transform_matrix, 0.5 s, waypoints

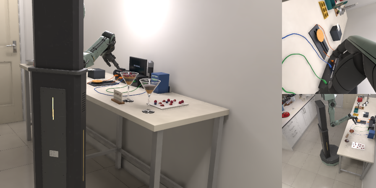R 547 -81 189, 42 -39 -82, 69 73 0, 65, tips 19 -2 149, 19 113 150, 8 53 89, -13 48 79. Base. Camera -1435 -651 478, 96 18 -23, 19 -98 5
matrix: -0.597 0.686 0.416 0.547 0.565 0.728 -0.389 -0.081 -0.569 0.003 -0.822 0.189; gripper: 0.065; thumb: 0.019 -0.002 0.149; index: 0.019 0.113 0.150; middle: 0.008 0.053 0.089; ring: -0.013 0.048 0.079
base: 0.000 0.000 0.000

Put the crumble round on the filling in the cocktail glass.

matrix: -0.683 0.531 0.501 0.636 0.437 0.847 -0.301 -0.003 -0.585 0.013 -0.811 0.156; thumb: 0.019 -0.001 0.149; index: 0.019 0.112 0.150; middle: 0.008 0.053 0.088
